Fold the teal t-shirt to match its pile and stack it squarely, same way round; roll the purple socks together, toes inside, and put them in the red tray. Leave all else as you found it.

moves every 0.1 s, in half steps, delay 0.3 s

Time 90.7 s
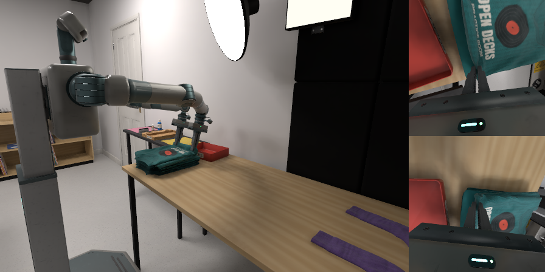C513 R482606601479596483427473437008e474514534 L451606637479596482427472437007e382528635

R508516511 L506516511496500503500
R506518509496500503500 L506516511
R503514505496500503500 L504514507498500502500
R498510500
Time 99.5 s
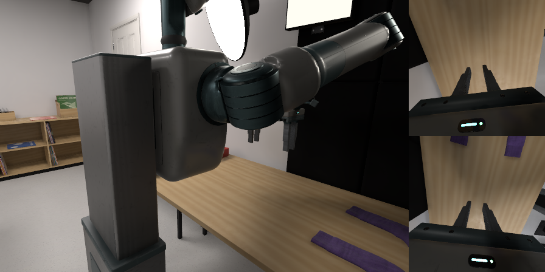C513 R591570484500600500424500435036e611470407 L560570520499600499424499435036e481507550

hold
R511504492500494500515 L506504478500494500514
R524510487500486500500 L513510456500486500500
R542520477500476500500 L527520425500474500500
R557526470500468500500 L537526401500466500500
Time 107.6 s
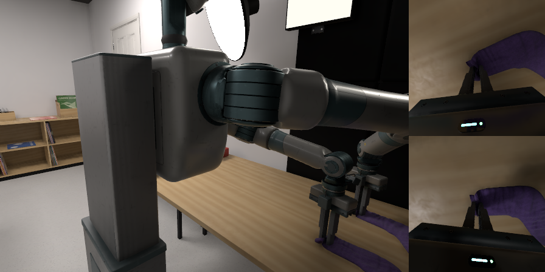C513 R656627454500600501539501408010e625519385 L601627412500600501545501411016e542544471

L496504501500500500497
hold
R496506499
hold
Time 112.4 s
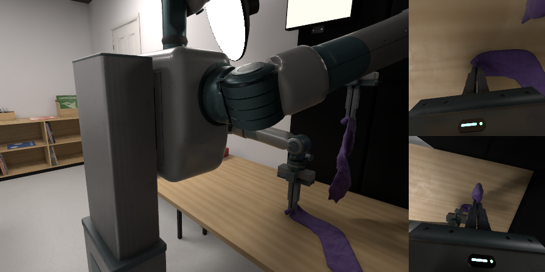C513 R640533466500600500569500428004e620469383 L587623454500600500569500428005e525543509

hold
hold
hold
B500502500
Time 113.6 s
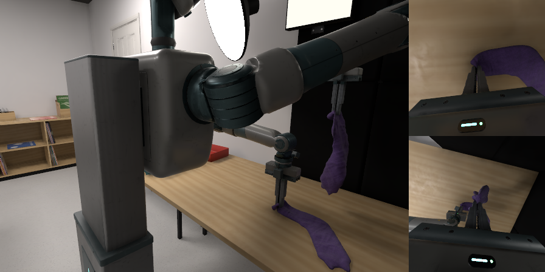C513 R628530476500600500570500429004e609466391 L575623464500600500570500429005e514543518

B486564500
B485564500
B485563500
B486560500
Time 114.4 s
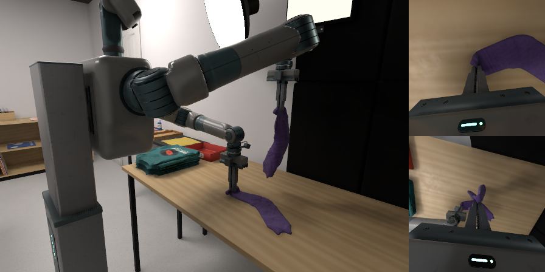C513 R583530508500600500570500428004e566467423 L531623497500600500570499429005e470543550

B495522500
B497512500
hold
hold
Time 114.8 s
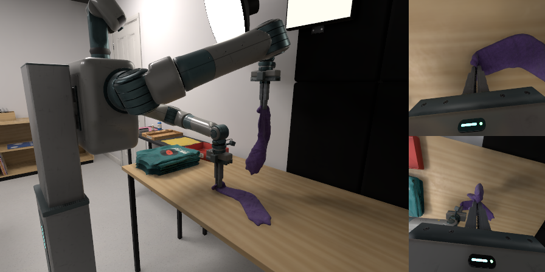C513 R569530520500600500570499429004e550467435 L516623508500600499570499429005e455543562

hold
hold
hold
hold
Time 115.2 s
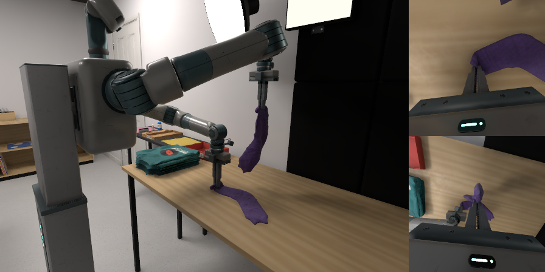C513 R568530520500600500570500429004e547467437 L516623508500600500570500429005e452543564

hold
hold
hold
hold
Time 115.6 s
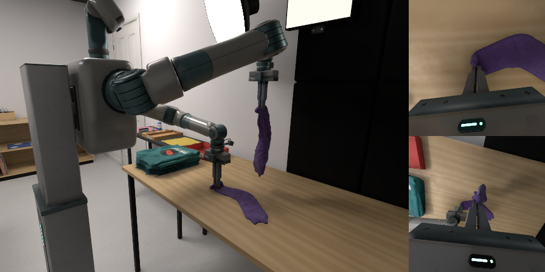C513 R567530520500600500570500429004e548467437 L515623508500600500570500429005e452543564

hold
hold
L495506503500494500500
L493514506500488500500
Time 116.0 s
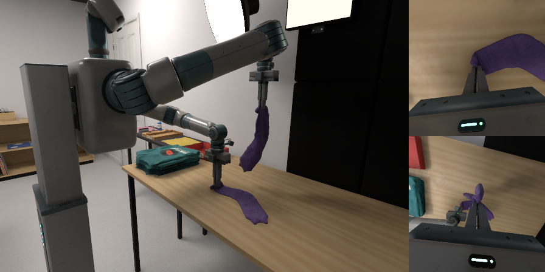C513 R568530520500600500570500429004e548467437 L516623508500600500570500429005e452543564

L491518508500482500500
L491518508500482500500
hold
L494506501500492498500
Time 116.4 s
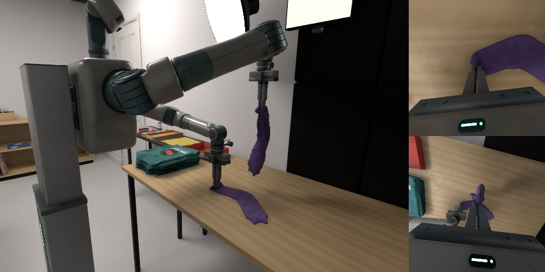C513 R568530520500600500570500429004e548467437 L515625509500600500573500431005e452544564

hold
hold
L498498500500500500500
hold
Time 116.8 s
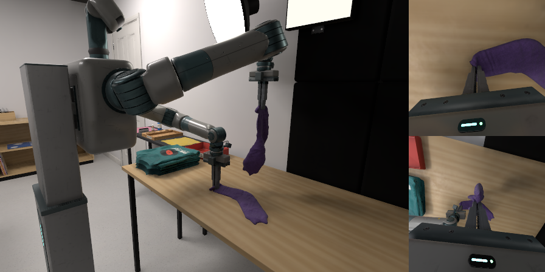C513 R568530520500600500570500429004e548467437 L514627509500600500577500436005e450546564

hold
L491498506500500500540
L484498511502500500540
L480498514502500500532
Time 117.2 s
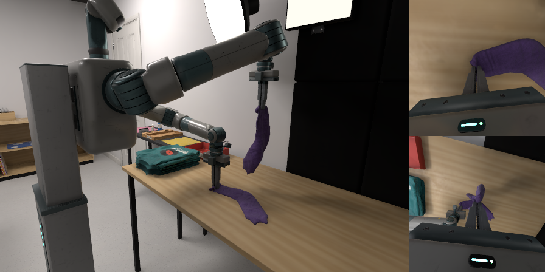C513 R568530520500600500570500429004e548467437 L514627509500600500577499437005e450546564

L479498515
L479498515
L479496517
L479492515
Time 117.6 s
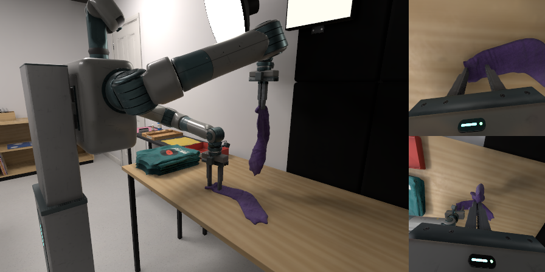C513 R568530520500600500570500429004e548467437 L512627511500600500577500437051e449546566

L482482514
L482462512
L484448511
L487454509
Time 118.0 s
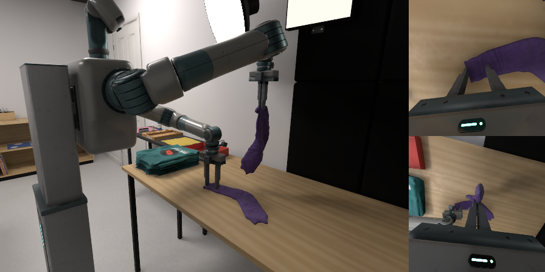C513 R568530520500600500570500429004e548467437 L509626513500600500577500437051e446546569

hold
hold
hold
hold
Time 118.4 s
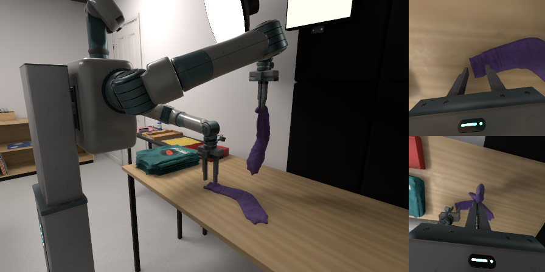C513 R568530520500600500570500429004e548467437 L507620515501600500577500437051e445543572

hold
hold
hold
L500498498
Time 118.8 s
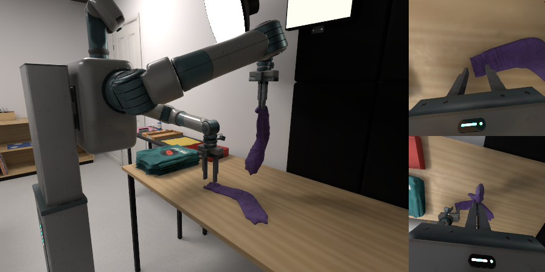C513 R568530520500600500570500429004e548467437 L507619515500600500577500437051e445542572

hold
hold
hold
hold
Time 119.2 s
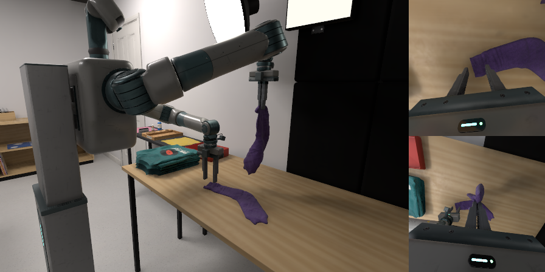C513 R568530520500600500570500429004e548467437 L507619515500600500577500437051e445542572

R497498484500498500500 L493492504500502500500e501490504
R496500468500494500500 L489482506
R495500446500488500500 L484470511500504500500
R493500428500484500500 L479462515
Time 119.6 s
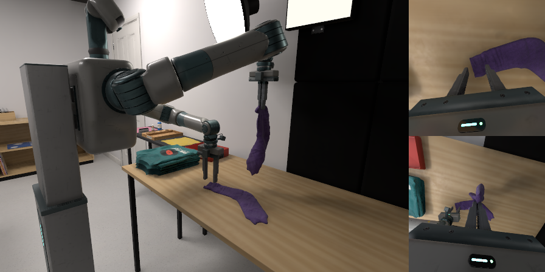C513 R568530520500600500570500429004e548467437 L507619515500600500577500437051e445542572

R493500418500482500500 L477456517498504500500
R494500413500482500500 L475454519498506500500
R494500411498482500500 L475454519
R494500411498482500500 L474454522500506502500
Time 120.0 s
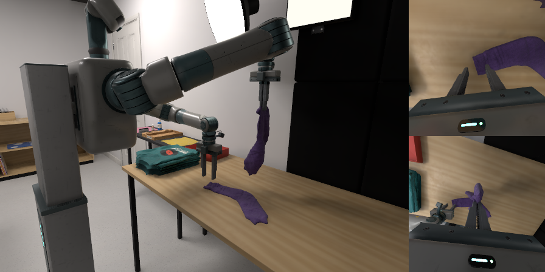C513 R568530511500600500574500433004e549467429 L505614517500600500576500435051e444539574

R492502412498482500500 L473454520500506502500
R492502410500482502500e501510418 L472454522500506500500
R492502410500482502500 L466454523500506500500
R490502412500482500500 L459454529500506500500
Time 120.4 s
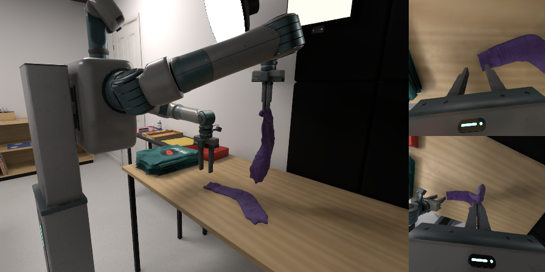C513 R567531497501600500581500441004e552468414 L502607520500600500574500433051e441536579

R486502413498480500500 L450456537500506500500e461468539
R484504413498480500500 L443460540
R483504416498482500500 L438462547500504500500
R483504418498482500500 L434464548500504502500
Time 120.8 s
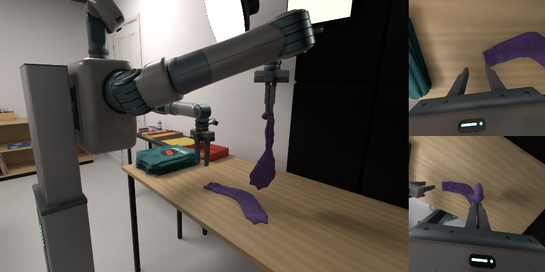C513 R566532482500600501586500450004e552470400 L496600524500600500572500430051e437531584

R482504420500484500500 L432464549500506502500
R482504422500484500500 L433466551
R480504424500484500500 L431466551500506500500
R480504424498484500500e483520436 L431466551
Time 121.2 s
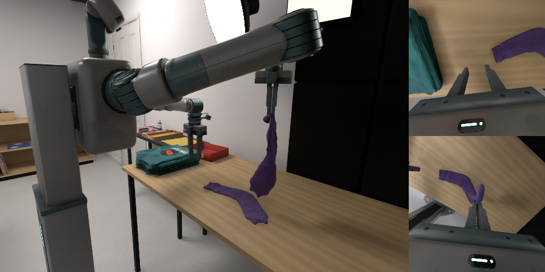C513 R564533468500600500591500459004e550473386 L487594531500600500570500428051e428527591

R480504424498482500500e481520437 L431468551500504500500
R480504424498482500500 L431468551500504502500
R480504424500482500500 L430468549500504502500
R483504428500484500500 L434468548500504502500
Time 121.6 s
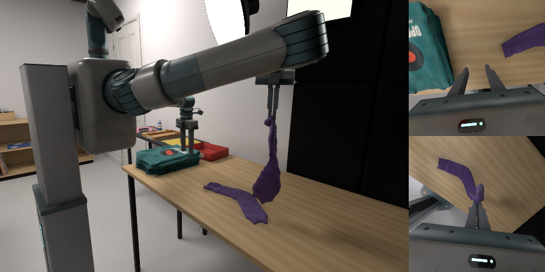C513 R562534456500600500595500467004e548478374 L476589540500600500568500426051e416523598

R484504442500488500500e490550459 L445474540500504500500
R487502458498490500500e501564477 L457480529
R490502469e511576494 L470486521
R494500481e510556500 L482490514
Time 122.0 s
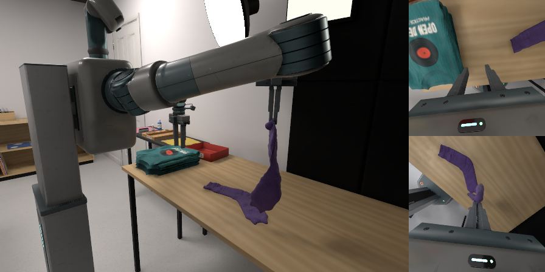C513 R559535444500600501597500477004e544482362 L465584547500600500566500425051e404519603

R498500488 L489494506
hold
hold
hold
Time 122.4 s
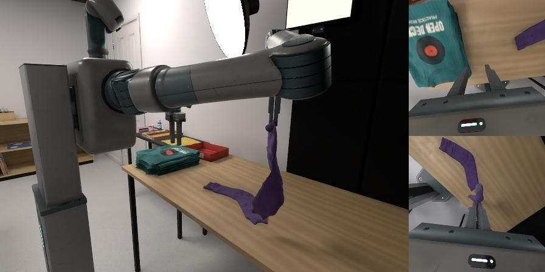C513 R558535439500600500598500480004e544493359 L461581551500600500565500424051e396517606

hold
L498500500
hold
hold
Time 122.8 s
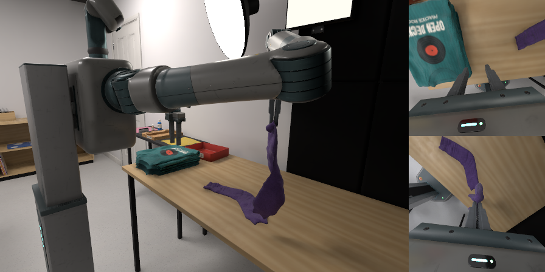C513 R558535439500600500598500480004e544494359 L461581551500600500565500424051e396517606

hold
hold
hold
hold
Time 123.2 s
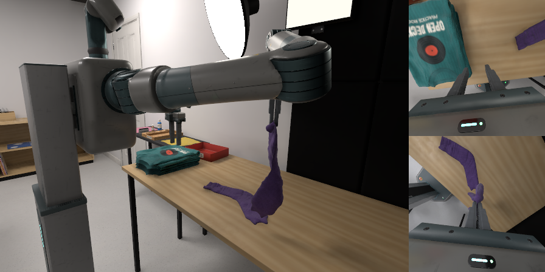C513 R558535439500600500598500480004e544494359 L461581551500600500565500424051e396517606

hold
hold
hold
hold
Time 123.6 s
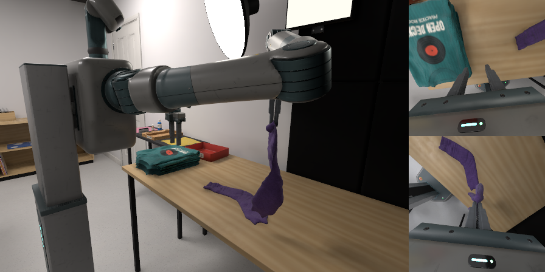C513 R558535439500600500598500480004e544494359 L461581551500600500565500424051e396517606

hold
hold
hold
hold
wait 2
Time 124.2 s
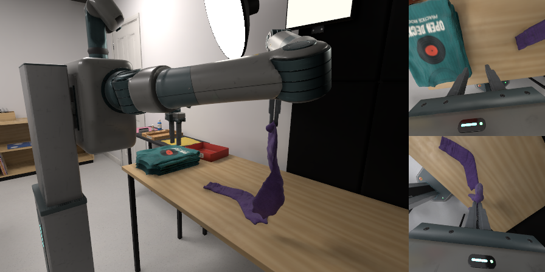C513 R558535439500600500598500480004e544494359 L461581551500600500565500424051e396517606

hold
hold
hold
hold
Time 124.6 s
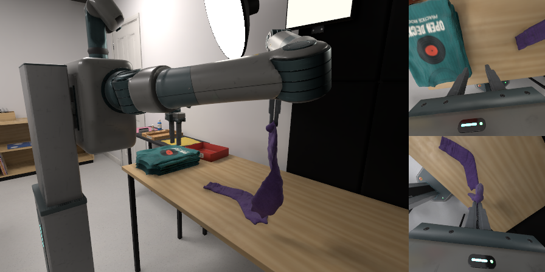C513 R558535439500600500598500480004e544494359 L461581551500600500565500424051e396517606

R500504500500498500500e508526509
R504512499e513550514
R508518498e516568519
R512520498e515576523 Le502500500
R509518494e512570520 Le502500500
R505516495500502498500e507552513
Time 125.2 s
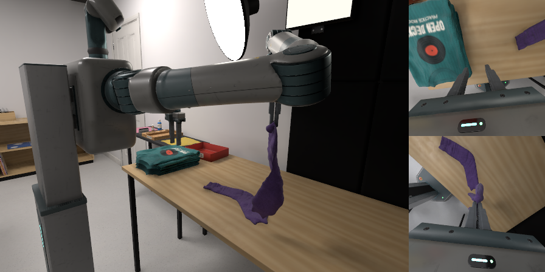C513 R559536439500600500598500481004e545497360 L461581551500600500565500424051e396517606

R501512496e504532509
hold
hold
R498498498500500500500
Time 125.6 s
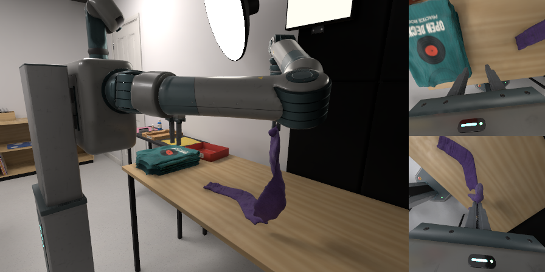C513 R561540438500600500598500480004e547508362 L461581551500600500565500424051e396517606

hold
hold
hold
hold
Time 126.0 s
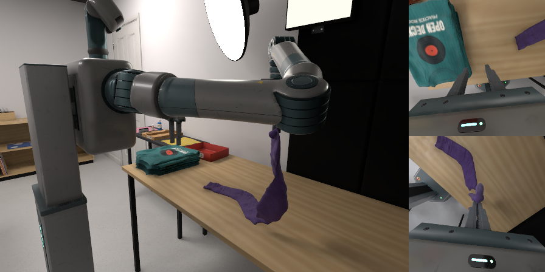C513 R561541438500600500598500480004e547510362 L461581551500600500565500424051e396517606

hold
hold
hold
hold
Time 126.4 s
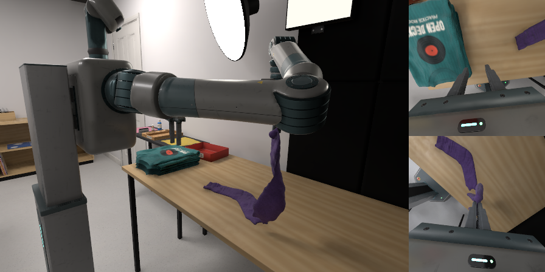C513 R561541438500600500598500480004e547510362 L461581551500600500565500424051e396517606

hold
hold
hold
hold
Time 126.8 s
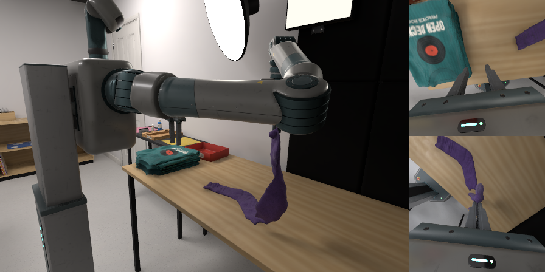C513 R561541438500600500598500480004e547510362 L461581551500600500565500424051e396517606

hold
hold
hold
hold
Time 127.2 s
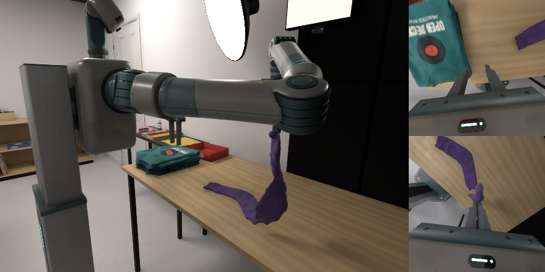C513 R561541438500600500598500480004e547510362 L461581551500600500565500424051e396517606

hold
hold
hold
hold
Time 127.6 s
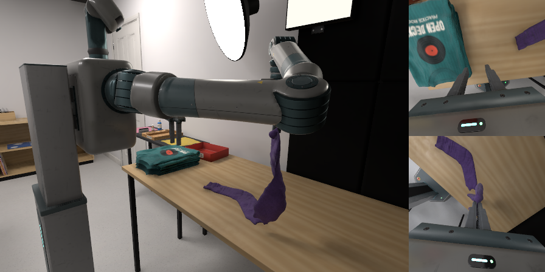C513 R561541438500600500598500480004e547510362 L461581551500600500565500424051e396517606

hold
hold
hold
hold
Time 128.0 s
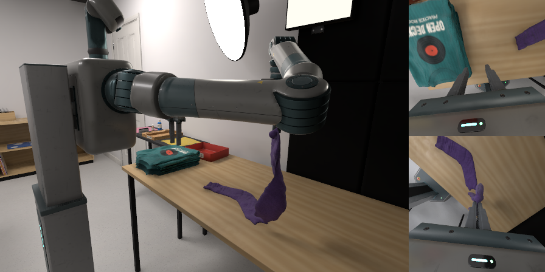C513 R561541438500600500598500480004e547510362 L461581551500600500565500424051e396517606

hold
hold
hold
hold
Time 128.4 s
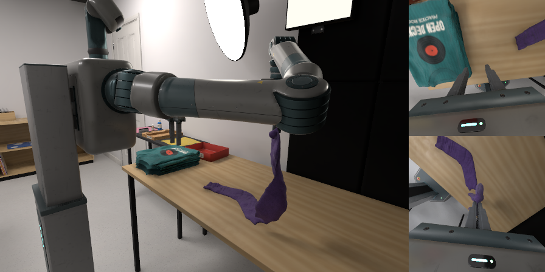C513 R561541438500600500598500480004e547510362 L461581551500600500565500424051e396517606

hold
R500506500500506500500
R502516502500512500500e500496498
R506526509500518500500e500494500
R506532519502520500500
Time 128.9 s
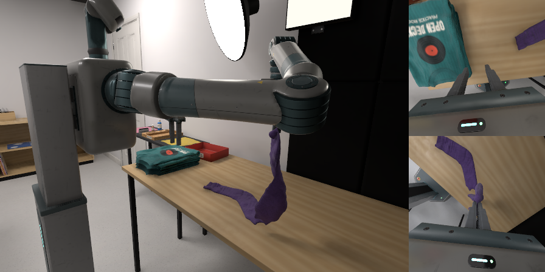C513 R561541438500600500598500480004e547510362 L461581551500600500565500424051e396517606

R503534532502518500500
R500534541502514500500
R495530546500510500500
R492528549500510500500e518506539
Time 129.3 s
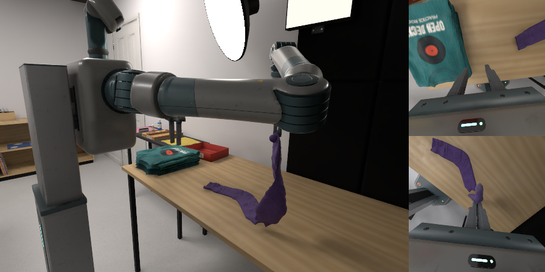C513 R562545439500600500596500470004e547509362 L461581551500600500565500424051e396517606

R487528548500508500500e515496536
R487528548500508498500
R485528548502508498500
R483530546500508500500
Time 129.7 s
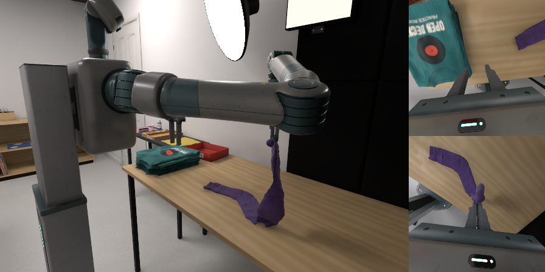C513 R562551447500600500593501464004e549511367 L461582551500600500565500424051e396517606

R481530545502508500500
R480532543500508500500
R476534540500508500500
R473534536500508500500
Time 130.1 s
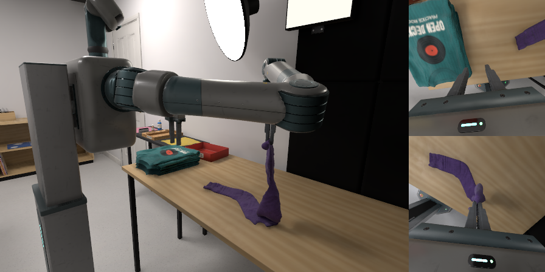C513 R560556454500600500592500460004e551511372 L461581551500600500565500424051e396517606

R473534536502508500500
R473534536502508500500
R473536536500508500500
R471536537500508500500
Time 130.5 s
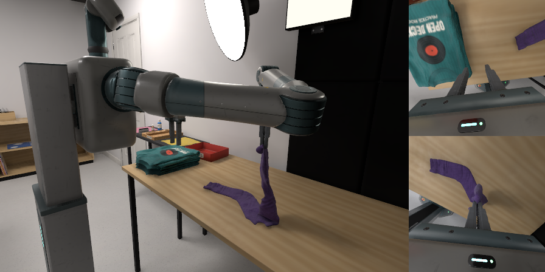C513 R557562461500600500590500456004e553514378 L461581551500600500565500424051e396517606

R471536537500508500500
R471534537500508500500e509516533
R472534534500508500500
R472534534500508500500
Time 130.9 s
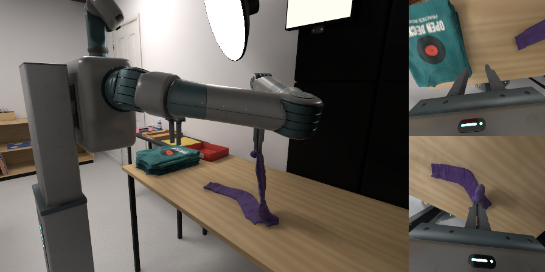C513 R553568467500600500588500452004e554518383 L461581551500600500565500424051e396517606

R475528530
R480522522502506500500
R486514513
R493506506
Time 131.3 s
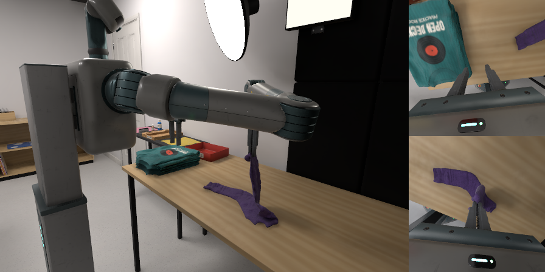C513 R548574473500600500585500448004e555521389 L461581551500600500565500424051e396517606

hold
hold
hold
hold
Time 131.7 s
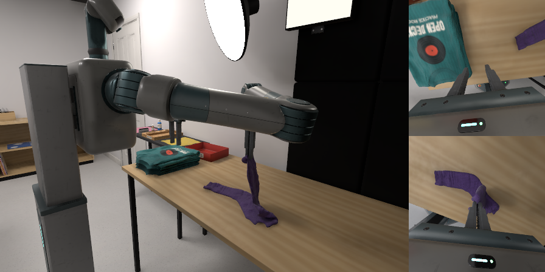C513 R547576475500600501584500446004e555522391 L461581551500600500565500424051e396517606

hold
R500498500
hold
R500498500498500500500
hold
R498498498
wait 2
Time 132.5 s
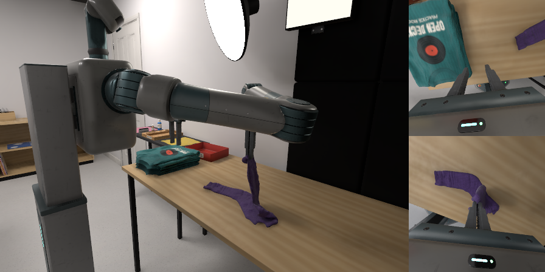C513 R547576475500600500584500446004e555523391 L461581551500600500565500424051e396517606

R493504504
R486508511500504500500
R478518521500506500500
R471522528502508500500
R466526532502508500500
R466528534502508500500
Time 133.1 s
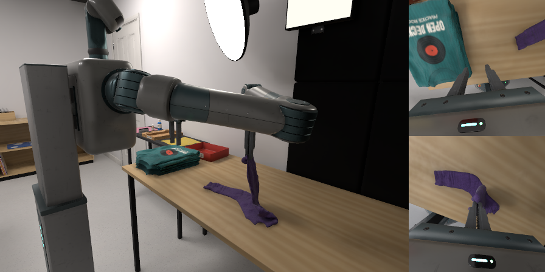C513 R546577476500600500584500446004e556523392 L461581551500600500565500424051e396517606

R464530534500508500500
R464530534500508500500
R466532534
R468534531500506500500
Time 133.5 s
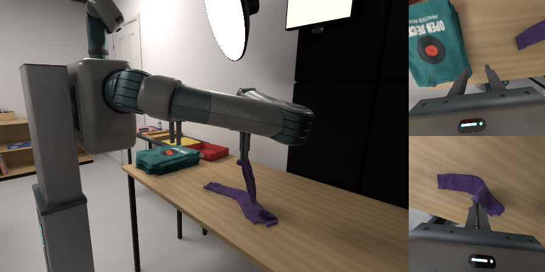C513 R542581481500600501582500442004e556526397 L461581551500600500565500424051e396517606

R467536529500506500500
R469536529
R469536529502504500500
R470536531502506500500
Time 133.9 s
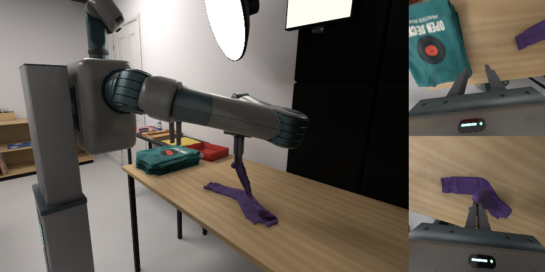C513 R536587486500600500580500439004e556530404 L461581551500600500565500424051e396517606

R470536531
R469538529500506500500
R469536529
R469536529500504498500
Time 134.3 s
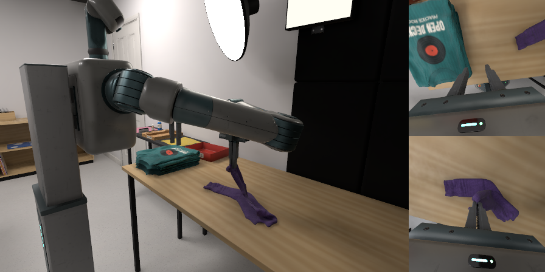C513 R532593491500600500578500437004e555534409 L461581551500600500565500424051e396517606

R472530524
R479524519500504500500
R486514511
R493506506
